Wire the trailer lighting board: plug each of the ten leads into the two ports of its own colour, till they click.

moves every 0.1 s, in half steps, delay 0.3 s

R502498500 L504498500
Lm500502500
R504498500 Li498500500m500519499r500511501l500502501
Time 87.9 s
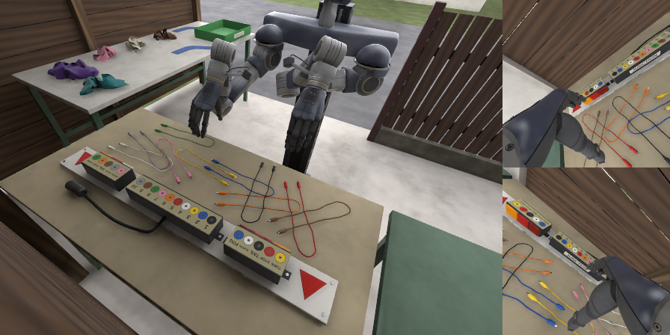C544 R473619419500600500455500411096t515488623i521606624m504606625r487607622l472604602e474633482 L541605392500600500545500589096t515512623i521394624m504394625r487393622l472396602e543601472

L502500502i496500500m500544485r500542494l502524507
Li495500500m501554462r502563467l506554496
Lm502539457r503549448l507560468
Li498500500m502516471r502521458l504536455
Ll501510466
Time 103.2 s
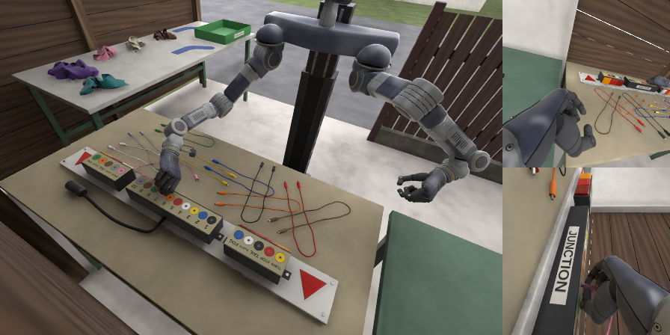C544 R433658374448559439565480426000t515537605i518558609m507545562r490543556l478542550e474640492 L630643377424557530537500593010t517471606i518435608m506457575r490460566l479461560e621575400

R502498502
R502496502
R502496502
hold
Rt504523484i506475479
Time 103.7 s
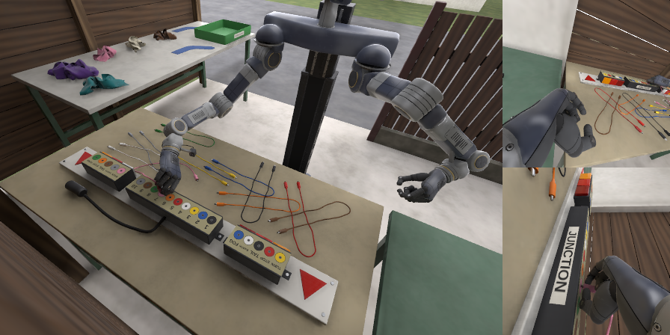C544 R433658374448560439565481426000t516537606i518558609m507545562r490543556l478542550e473640492 L630643377424557531537500593010t517471606i518435608m506457575r490460566l479461560e621575400

Rt503519488i505478484m500501499r499501498l500500499
Rt503515491i504482487m500501498l500501499
Rt502512493i503485490m500501499r500501499
Rm500500501r500500501l500500501
R502500502502500502500t502514492i503484489
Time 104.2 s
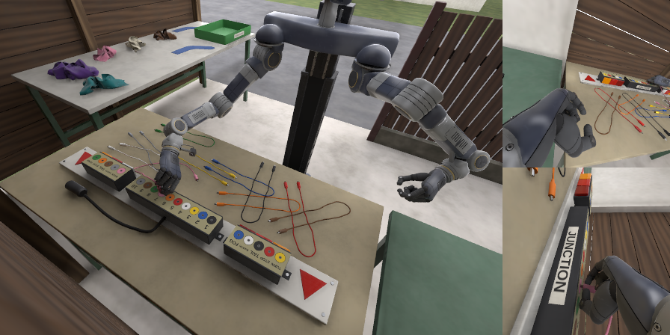C544 R433657374448560439565481426000t516536607i518557609m507546561r490544555l478542550e473640492 L630643377424557530537500593010t517471606i518435608m506457575r490460566l479461560e621575400

R504500502506500515500t503517489i504481486m500499501l501499501
R506502501509500525500t503520487i504479484
R504506500508500519500t504522485i505477482
R504510502t504525483i506475479
Rt506527480i507473476
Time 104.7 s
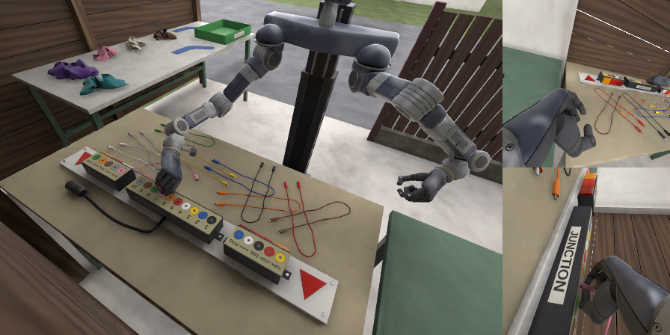C544 R433657374444558441566488426001t516535607i518557609m507545562r490544555l478542551e473639492 L630643377424557530537500593010t517471606i518435608m506457575r490460566l479461560e621575400

hold
Rt506526480
hold
hold
R504506504
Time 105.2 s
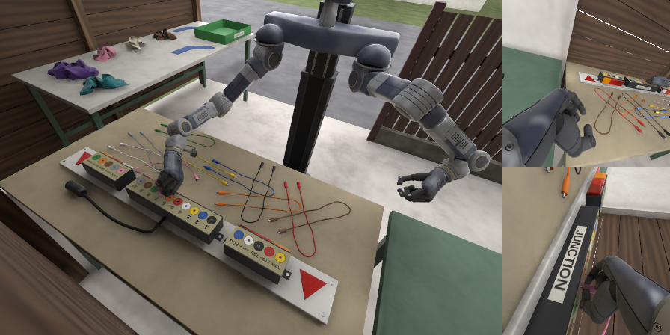C544 R433658374440556442566494425000t516536606i518557609m507545562r490544555l478542551e473639493 L630643377424557530537500593010t517471606i518435608m506457575r490460566l479461560e621575400

R503504506
R503506506
R503510506
hold
R504510504
hold
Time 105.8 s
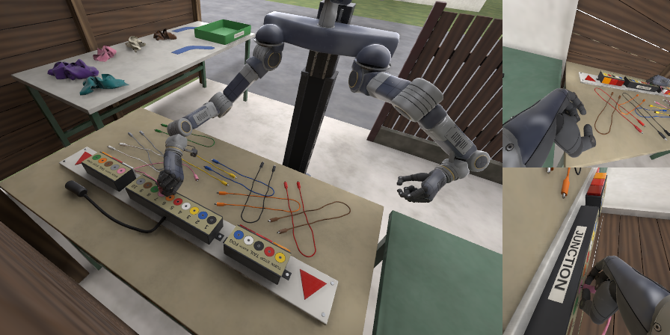C544 R433658374440556442566494425000t516536607i518558609m507545562r490544555l478542551e473640493 L630643377424557531537500593010t517471606i518435608m506457575r490460566l479461560e621575400

hold
hold
R505508507
R505506509
R505508509
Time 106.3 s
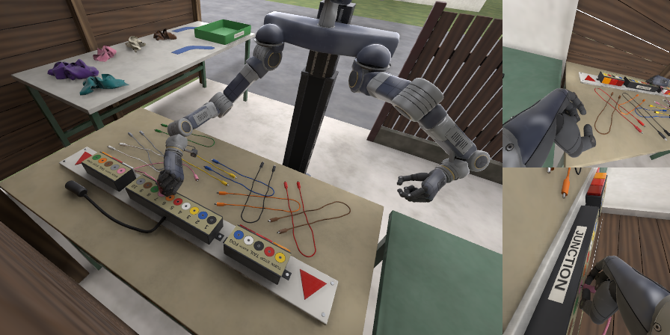C544 R433658374440555442566494425000t516536607i518558609m507545562r490544555l478542551e473640493 L630643377424557530537500593010t517471606i518435608m506457575r490460566l479461560e621575400

R503510506
Rt505528478i507471475
hold
hold
hold
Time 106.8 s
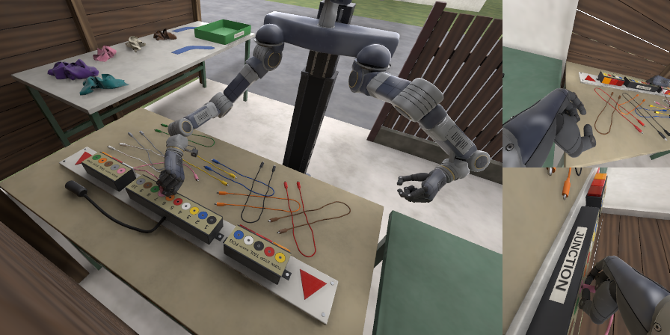C544 R434658375440556442566494425000t516536606i518558609m507545562r490544555l478542551e473640493 L630643377424557530537500593010t517471606i518435608m506457575r490460566l479461560e621575400

R504508504
hold
hold
hold
hold
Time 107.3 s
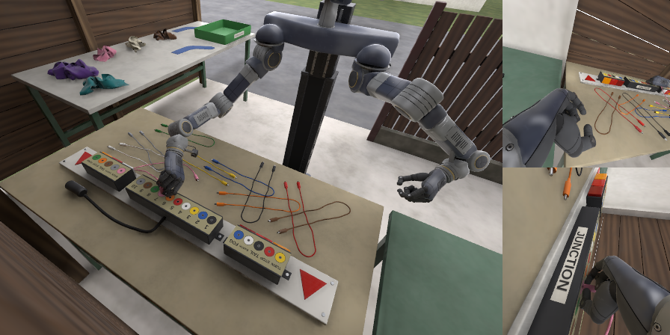C544 R434658375440556442566494425000t516537607i518558610m507545562r490544555l478542551e473640493 L630643377424557530537500593010t517471606i518435608m506457575r490460566l479461560e621575400

hold
R503510506
R503514506
R503516506
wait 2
R502508504
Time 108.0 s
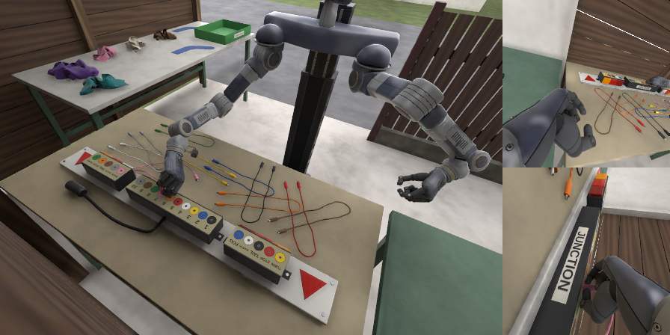C544 R434659375440555442566493425000t515537607i518559610m507545562r490544555l478542551e474641494 L630643377424557530537500593010t517471606i518435608m506457575r490460566l479461560e621575400

R502502504
R502502502
hold
R502502504
hold
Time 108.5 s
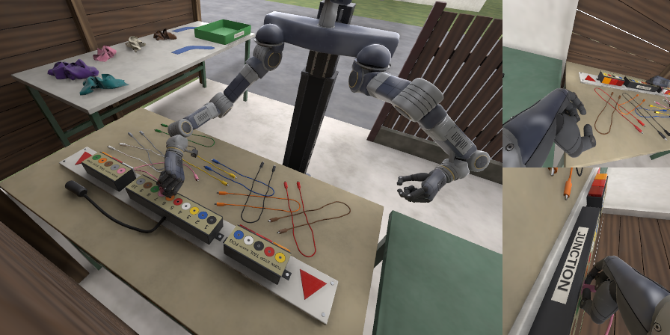C544 R434659375441556442566494425000t516537607i518559610m507545562r490544555l478542551e474640493 L630643377424557531537500593010t517471606i518435608m506457575r490460566l479461560e621575400

Ri507471476m500500501
Rt505521486i505476482m500499503r500498502l500499501
Rt503507496i502491492m500498507r501496504l501498505
Rt502496499i500503497m499500508r500499506l501499506
Rt502494500i500504498m499501507r500499508l501498507
Rt501494500i499504499m500500505
Rt501495501r500499503
Rt501496501r500500502
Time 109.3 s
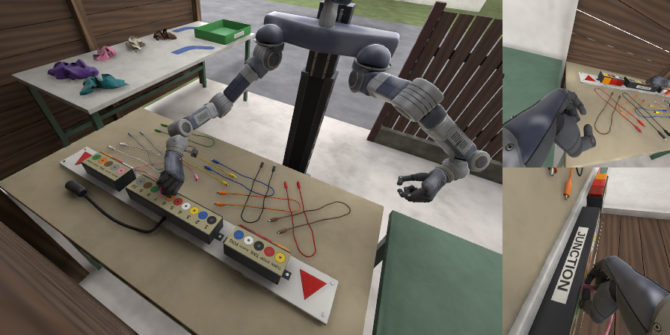C544 R434659375441556442566494425000t516536606i518559608m506543569r490540560l479540555e473640493 L630643377424557530537500593010t517471606i518435608m506457575r490460566l479461560e621575400

R498498502m500500501r500500501
R496494500i500499500
R494488497m500500501
R492482495t501501500
R493478493t500502500m499500501
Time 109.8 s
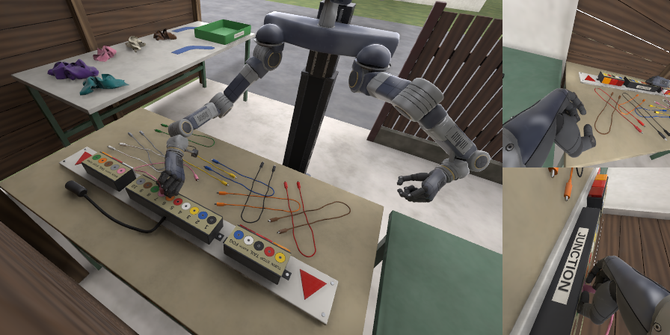C544 R434659375441556442566494426008t517530606i518563608m507543574r490540566l479539559e474640493 L630643377424557530537500593010t517471606i518435608m506457575r490460566l479461560e621575400

R494484495
hold
R500498502m500501501
hold
hold
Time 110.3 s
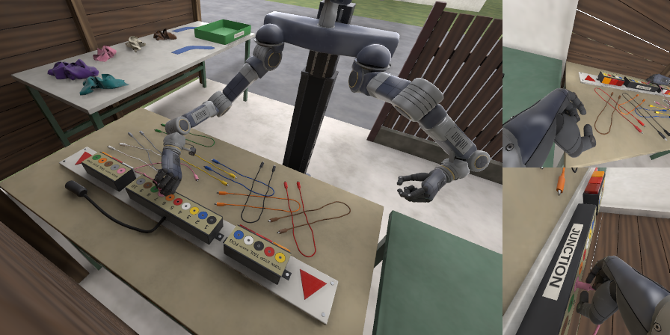C544 R432655373441556443566494425007t518530607i518562608m506543574r490540566l479539559e472638491 L630643377424557530537500593010t517471606i518435608m506457575r490460566l479461560e621575400

Rt500505500i501495500
Rm501500500
Ri501495500m501500500
Rt500498499i500499499
Rt500503497i500495497m499500499r500500499l500500499
Rt501508495i502491495m499500497r500500497l500500497
Rt501511495i502489494m500500497l501500497
Ri502489494m500500497r500500497
Rt501510495m500500497r500500497l501501497
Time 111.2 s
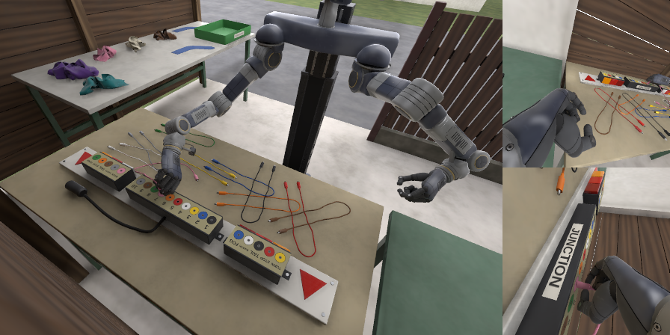C544 R432655373441556442566494426003t518534606i518559608m507543574r490540566l479539559e472638491 L630643377424557530537500593010t517471606i518435608m506457575r490460566l479461560e621575400

Rt501511495m500500497r500500497
Rm500500497r500500497l500500498
Rm500500497r500501497l500500498
hold
R502500504t502517490i503483490m500500497l500501499
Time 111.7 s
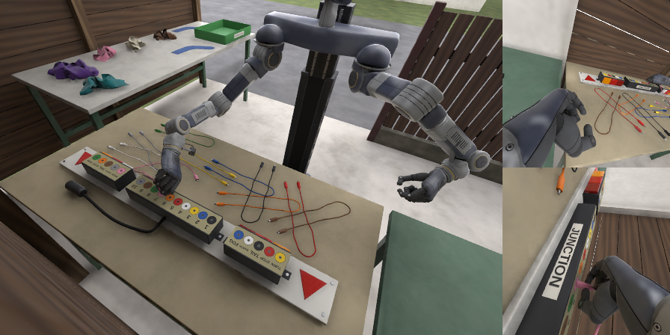C544 R432655373441556442566494425000t518535605i519557607m506544569r490540561l479540554e472638491 L630643377424557530537500593010t517471606i518435608m506457575r490460566l479461560e621575400

R501504506t503525482i505476482m500501498r499501499
R501506506498500498500t504526482i506476481m500501498l500501499
R501510506t504526482i506475481r500501499l500501499
R501514506r500501499
R501518506m500500499r500501499l500501499
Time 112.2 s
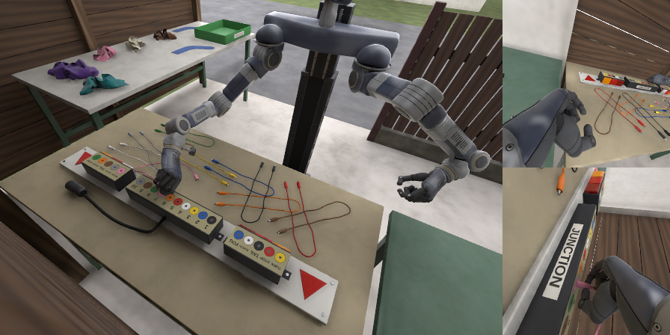C544 R432655374441556442566494425000t518536605i519557607m506544564r490541558l479540552e472638492 L630643377424557530537500593010t517471606i518435608m506457575r490460566l479461560e621575400

R500522504502500500500e498500502
R500524504
R499524506
hold
R499524506
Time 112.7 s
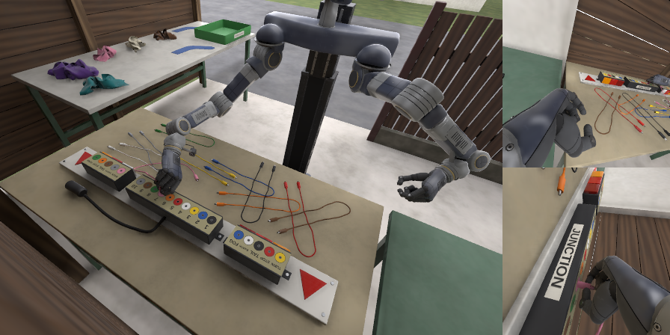C544 R432656374441555441566492426000t516537605i518558607m506545563r490542557l478542551e473639492 L631643377424557530537500593010t517471606i518435608m506457575r490460566l479461560e621575400

hold
hold
R500514504
R502506504
R502500504
R502496504
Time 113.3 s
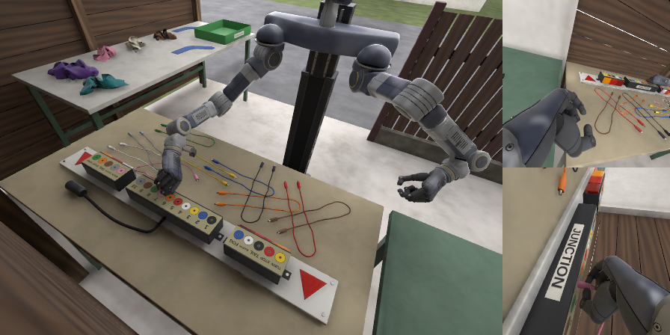C544 R432656374440555441566492425000t516537605i518558607m506545563r490542556l478542551e472639492 L631643377424557530537500593010t517471606i518435608m506457575r490460566l479461560e621575400

hold
hold
Rt504520487i505479486
Rt501507496i501492496
Rt500499500i500501500
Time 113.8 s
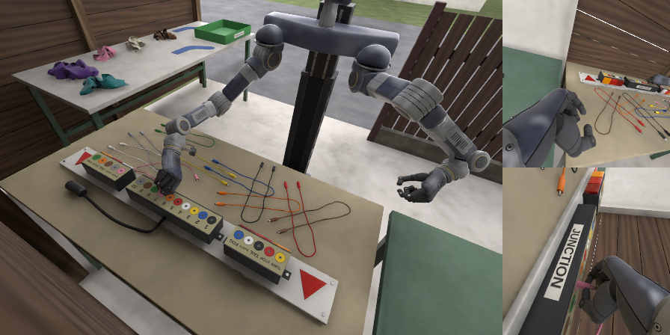C544 R433656374441556442566493425000t517537606i518557608m506545563r490542556l478542551e472638492 L630643377424557531537500593010t517471606i518435608m506457575r490460566l479461560e621575400

R500498504t500498500i500502500
Rt500497500i500502499
Rt500496501i500503499
Rt500494501i499506499m500499505r500499502l500498504
Rt500496500m500498507r500498506l500499503
Ri499503500m500498507r500500505l501498505
Ri500500501m500500506r500500503l500500503
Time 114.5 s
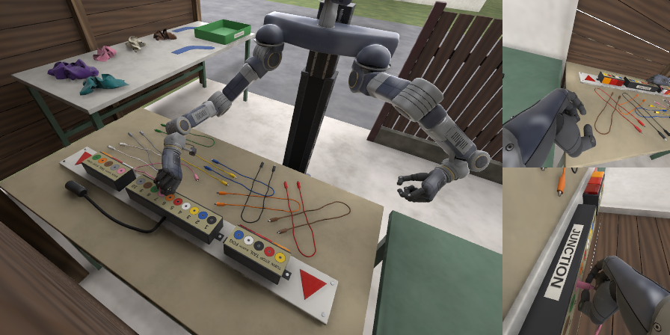C544 R433656374441556442566493425006t517533606i518561608m506545563r490542556l478542551e472638493 L630643377424557530537500593010t517471606i518435608m506457575r490460566l479461560e621575400

Rm500501504r500500502l500500503
Rm500501504r500500502l500500502 Le508488503
Rm500501503r500500502 Le519478506
R502498502m500501503r500500502l501500501 L498498502e519474508
R513484513l501500501 L478496500500498498500e487482505
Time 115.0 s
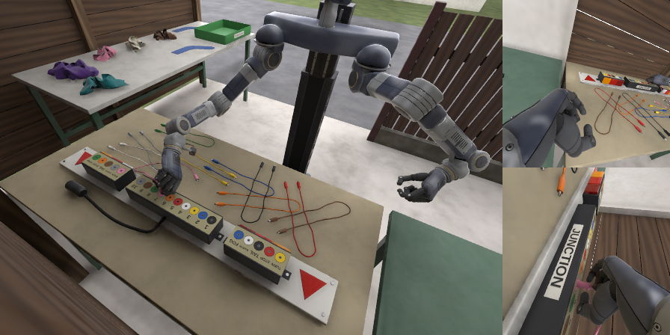C544 R432656374441556442566493425011t517529606i517566608m506543572r490541562l478540557e472638493 L630643377424557530537500593010t517471606i518435608m506457575r490460566l479461560e621575400

R527466529r500499501 L448494494498498496500
R533442544502500498500r500499501l500499501 L415492491496496496500
R532424554502502496500m500500499 L389490488497494494500
R525428565509510487500 L375486486497492492500e376474531
R516446572519520476500 L371486486497490490500e353496542
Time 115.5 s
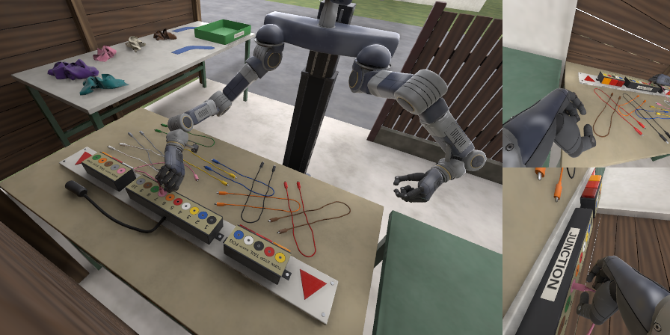C544 R436652377441556442566493426011t517529606i517566608m506544575r490541565l479540559e472640496 L625642376424558530536500593010t517471606i518435608m506457575r490460566l479461560e619569401

R508466577526526467500 L371488486497490488500e347506560
R503480583528530461500 L369488488495490487500e351516578
R499490582527532457500 L368486494495488487500e363514598
R496494578525532454500 L367486502495488487500e377514615
R494498572521532452500 L368486510495488487500e389522633
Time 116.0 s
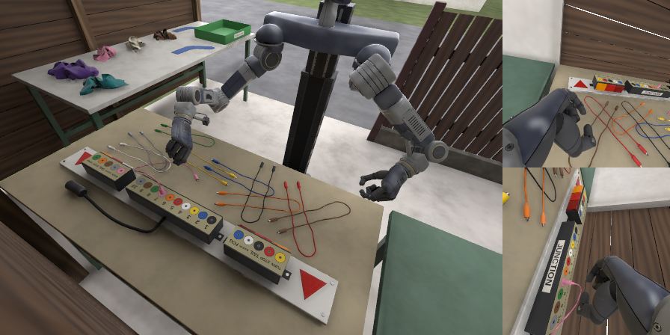C544 R442637395445571457555493417011t517529606i517566608m506544575r490540566l478539560e468639502 L592640372428565522529500596010t517471606i518435608m506457575r490460566l479461560e585565411

R492500570517532452500 L368488516498486486500e399544648
R493502568515532451500 L369488524498486486500e416564658
R495502568513532451500 L368486532497488488500e441570657
R495504566510530449500 L371486538497488488500e468558645
R495504566506530448500 L374486545497488488500e488546633
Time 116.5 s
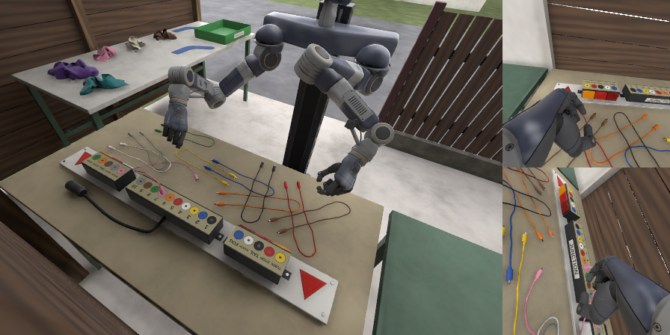C544 R441637416473596487526494403011t517529606i518566608m506544575r490540566l478539560e465635505 L557637371435575512517500598010t517471606i518435608m506457575r490460566l479461560e552571444

R495504568501532450500 L378486551499488488500e500554615
R494504572499532452500 L381484558499488488500e507562599
R494508574495530451500 L386488566499488488500
R494508576493530449500 L390488571499490490500
R495506580489530451500 L394484569501490492500
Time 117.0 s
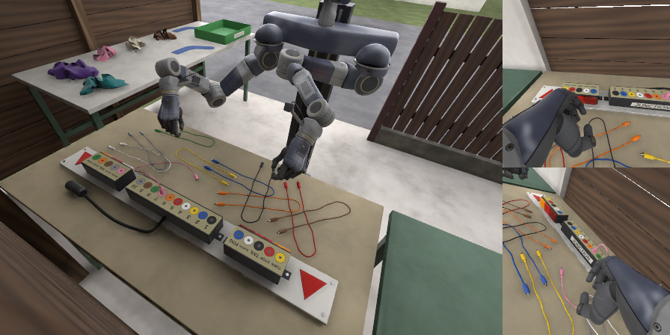C544 R440639435519598495494497400011t517529606i518566608m506544575r490540566l478539560e466637512 L522633381444583504506500600010t517471606i518435608m506457575r490460566l479461560e543586482

R497508584487530452500 L402488568501492492500
R496510588485530456500e537536546 L422490556501494494500
R498510592482528460500e538532556 L445494540500496498500
R499508582485522468500e535522552 L472494521
R501506564490514479500e526512541 L491496509
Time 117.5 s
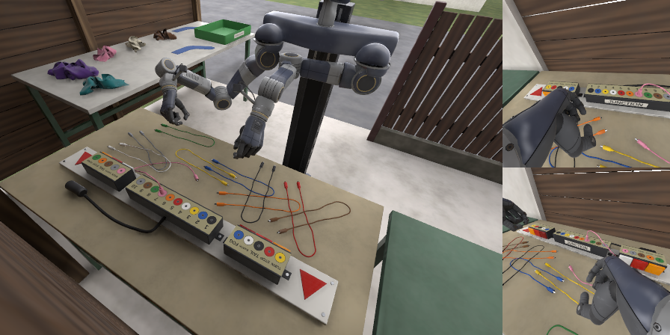C544 R440641456557578477464499407011t517529606i518566608m506544575r490540566l478539560e474647521 L492630400453588499498500600010t517471606i518435608m506457575r490460566l479461560e547594498

R502504536493506489500e513504526
R503500512498502496500
hold
hold
L504498500500498500500
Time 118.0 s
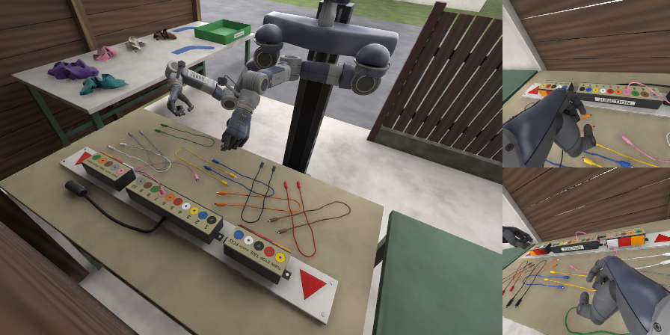C544 R439642474569558457447499415011t517529606i518566608m506544575r490540566l478539560e482652533 L484629405454589498496501600010t517471606i518435608m506457575r490460566l479461560e548596499

hold
hold
R504498500
hold
hold
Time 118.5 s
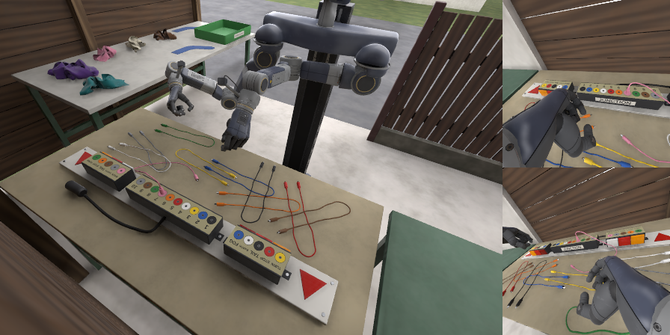C544 R440642474569558457447500415011t517529606i518566608m506544575r490540566l478539560e482652533 L484629405454589497495500600010t517471606i518435608m506457575r490460566l479461560e548596499

hold
B501497499
B503490497
B505482493
B507474490
B509467488
B511460486
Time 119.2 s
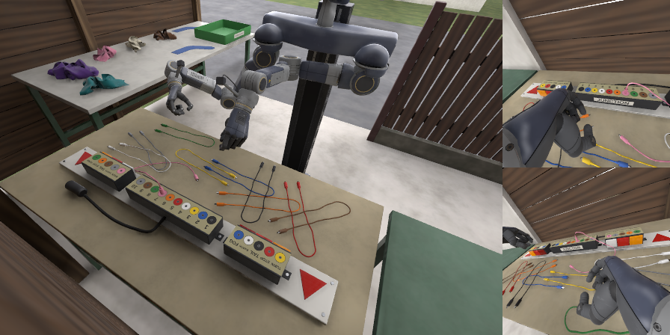C544 R437642475569558457447500415011t517529606i518566608m506544575r490540566l478539560e480652534 L481629406454589498496500600010t517471606i518435608m506457575r490460566l479461560e546596500

B512454484
B513449482
B514446480
B515443479
B516441479
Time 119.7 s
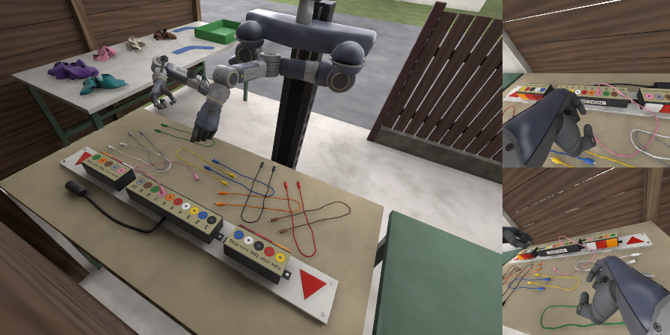C544 R414642487567558453442500418011t517529606i518566608m506544575r490540566l478539560e462652543 L454629416454589500501500600010t517471606i518435608m506457575r490460566l479461560e526596505

B516440478
B516441478
B515443479
B514446481
B513449482
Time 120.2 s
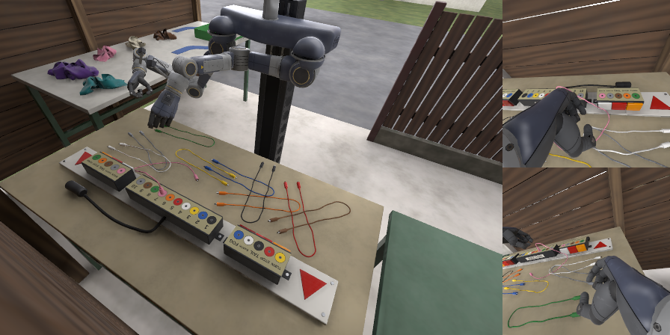C544 R380642508563558448436500423011t517529606i518566608m506544575r490540566l478539560e433652560 L414630434454589504509500600010t517471606i518435608m506457575r490460566l479461560e494596517

B512454483
B511460485
B510467488
B508474491
B505481493
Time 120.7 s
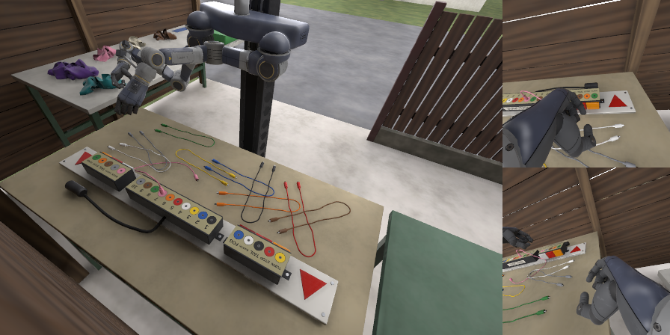C544 R352642529559558443431500428011t517529606i518566608m506544575r490540566l478539560e408652577 L380630453455589507516500599010t517471606i518435608m506457575r490460566l479461560e465596530

B503489496
hold
hold
hold
hold
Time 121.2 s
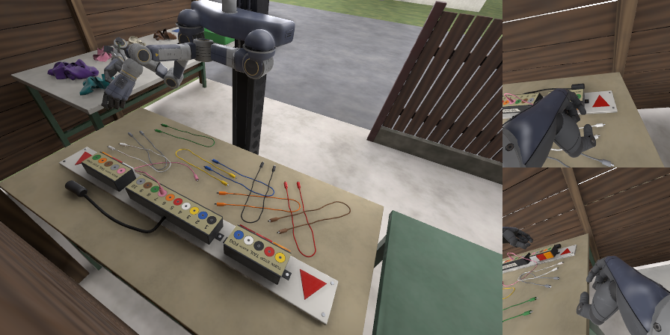C544 R341642538557558442429500430011t517529606i518566608m506544575r490540566l478539560e397652585 L368629461455589508519500598010t517471606i518435608m506457575r490460566l479461560e452596537

hold
hold
hold
hold
L502530500
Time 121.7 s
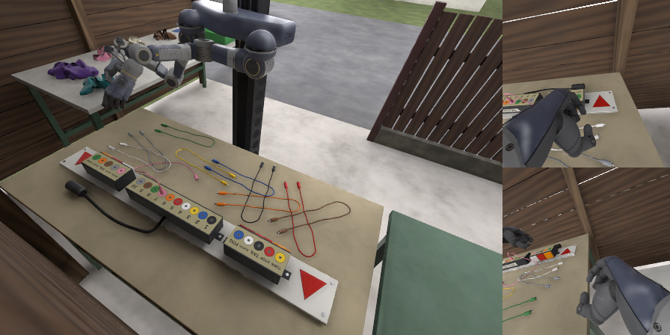C544 R341642537557558442429500430011t517529606i518566608m506544575r490540566l478539560e397652585 L368629460455589508519500598010t517471606i518435608m506457575r490460566l479461560e453596537

L500566502
L498596502e504550496
L498612504e505554492
L500618504500500500500e507560489
L500612502e508560485
